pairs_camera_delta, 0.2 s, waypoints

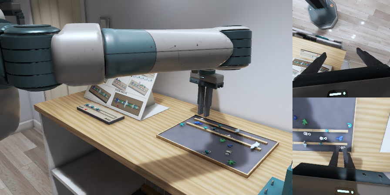R 233 60 1036, 0 94 34, -63 -26 73, 19. L -553 -211 1044, 1 94 34, -94 -11 32, 128. Base. Camera 456, -1 -94 -34

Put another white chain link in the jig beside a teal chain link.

R: position x=+7 y=-1 z=+8 rotation rx=+0.4 ry=-2.7 rz=-1.5 | L: position x=+0 y=+0 z=-1 rotation rx=+0.0 ry=+0.0 rz=-0.1 | base forward=+0 left=+1 turn_left=+0.0
